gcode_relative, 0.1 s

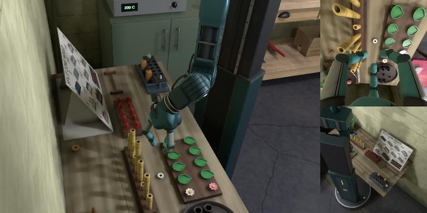R 364 73 986, 3 0 -100, -60 80 -2, 35, tips 0 -25 152, 22 13 153, -23 13 152. Base. Camera 910 544 1741, -57 -51 -64, -70 71 6

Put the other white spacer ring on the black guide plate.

G91 G1 X-0.3 Y1.1 Z-10.4 A-0.3 B0.5 C1.1 S34.4
